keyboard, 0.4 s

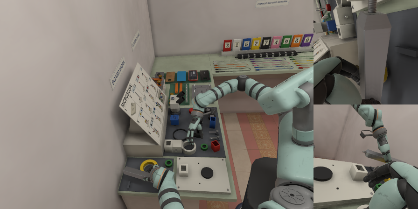R 112 787 676, 13 88 -46, -73 -23 -64, 67, tips 12 0 105, 18 79 106, 3 79 105. L -146 804 500, -74 67 12, -31 -17 -93, 23, tips 11 -21 104, 19 -55 105, 7 -57 105. Base. Camera 1681, -8 62 78, 99 12 0

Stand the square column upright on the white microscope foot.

R> x1 L> d17 r12 w4 k11 e11 j1 x15
